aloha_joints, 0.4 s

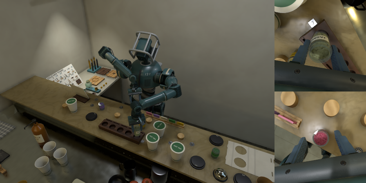R joints 141 8 -115 129 -76 44 -107, 301 35 106, 27 21 -94, 63 -77 1, 64. L joints 110 27 -112 70 -69 86 -101, 563 184 107, -1 0 -100, 65 -76 -1, 47. Torso joints 505. Base. Camera 1339 609 1063, -72 -38 -58, -46 89 -2
[1.929, 0.476, -1.952, 1.223, -1.197, 1.502, -1.765, 0.43, 2.456, 0.142, -2.005, 2.249, -1.331, 0.765, -1.873, 0.58, 0.505, 0.000, 0.000, 0.000]

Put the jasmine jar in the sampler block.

[1.919, 0.481, -1.955, 1.233, -1.205, 1.489, -1.762, 0.34, 2.456, 0.142, -2.005, 2.249, -1.331, 0.764, -1.872, 0.58, 0.506, 0.000, 0.000, 0.000]
